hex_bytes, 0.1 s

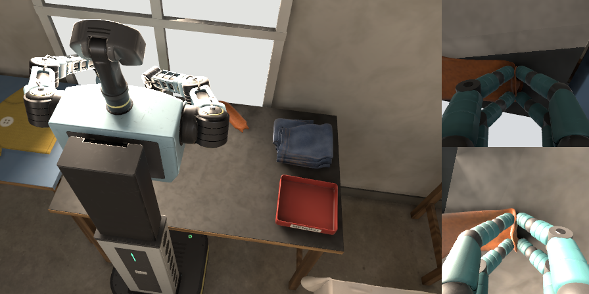R -249 1272 1078, -2 100 3, 61 3 -79, 0, tips 19 -8 132, 19 8 133, -19 9 132, -19 -9 132. L -471 1272 1172, 4 100 0, -100 4 -7, 0, tips 19 7 132, 19 -9 132, -19 -8 132, -19 8 132. Base. Camera 2048, 2 82 57, 100 -2 0

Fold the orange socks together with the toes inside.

8077FF7DA800800800FFF8008008008008008008008008008008008008037FF7DA800800800FFF800800800800800800800800800800800800800800800
